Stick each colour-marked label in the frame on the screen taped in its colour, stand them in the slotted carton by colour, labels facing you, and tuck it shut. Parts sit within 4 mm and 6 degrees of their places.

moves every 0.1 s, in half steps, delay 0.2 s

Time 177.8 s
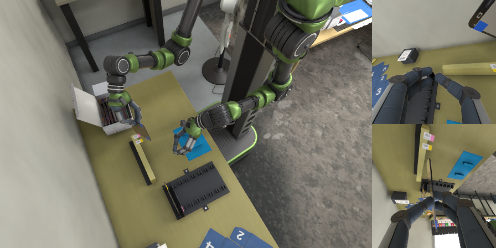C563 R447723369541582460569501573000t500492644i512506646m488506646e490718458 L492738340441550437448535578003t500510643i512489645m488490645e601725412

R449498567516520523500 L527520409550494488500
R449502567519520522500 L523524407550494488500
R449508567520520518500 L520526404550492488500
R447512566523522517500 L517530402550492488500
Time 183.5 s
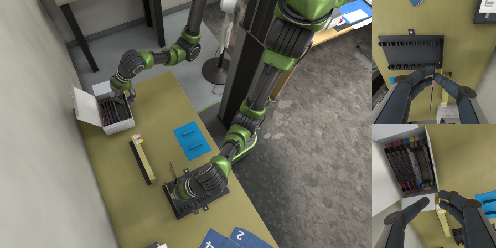C563 R434739403492599487597511522018t500482645i512517646m488517646e508726473 L495739303484598509406488468000t500507644i512493646m488493646e564723372

R607460446471520529500 L451468620470528526500
R603462444472522527500 L452470619471526529500
R600466441471520529500 L452470619471526529500
R597470439471520529500 L453470619471528529500t500481490m500517491
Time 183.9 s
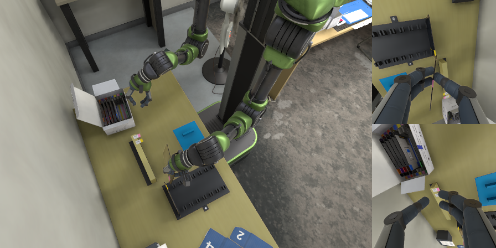C563 R451732394473593474595529507018t500482645i512517646m488517646e516728478 L487734322470595495406470486000t500507644i512493646m488493646e571727386

R594476436471520529500 L453468619471528529500
R591480432471522529500 L453470619472528527500
R580484436475520526500 L458472609473524525500
R567486445478516523500 L465478590477520520500
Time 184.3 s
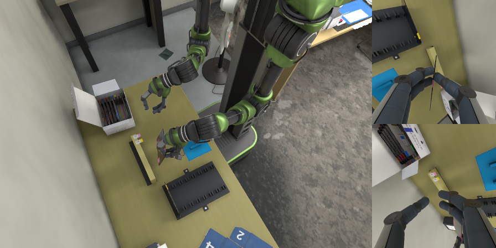C563 R465728385458584465590543493018t500482645i512517646m488517646e519728479 L479729339457589487410457504000t500507644i512493646m488493646e578728394

R546492462484510515500 L475482563484516515500
R527494480 L487490538491510509500
R512498492496502505500
hold
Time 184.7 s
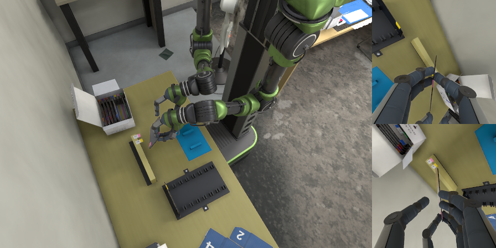C563 R476725375444572460582552478018t500482645i512517646m488517646e521727473 L473725354445581481417449521000t500507644i512493646m488493646e585728399

hold
R501498503
R499500502
R493508497501500498500
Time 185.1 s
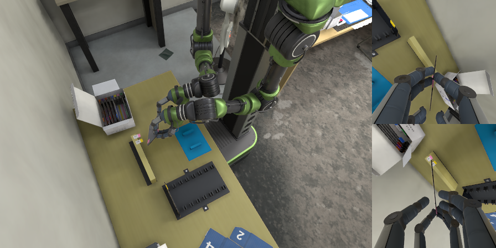C563 R477725374442570460581554476018t500482645i512517646m488517646e521727473 L472725356443580481418447524000t500507644i512493646m488493646e586728399

R486518491
R478526485499500497500
R474532484499500497500t500503500i500496500m500497500
R476530485m500496500
R483524490t500503500i500496500
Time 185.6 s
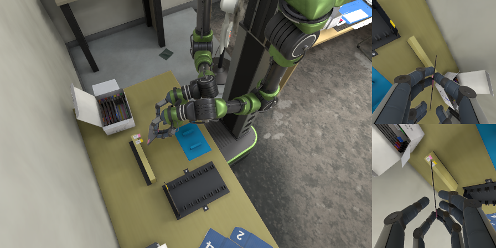C563 R475728372442571460582553477018t500482645i512517646m488517646e521727472 L472725356443580481418447524000t500507644i512493646m488493646e586728399

R489514495t500504500i500496500m500496500
Ri500496500m500496500
Rt500503500i500496500m500496500 L501498503
Rt500504500i500495500m500496500
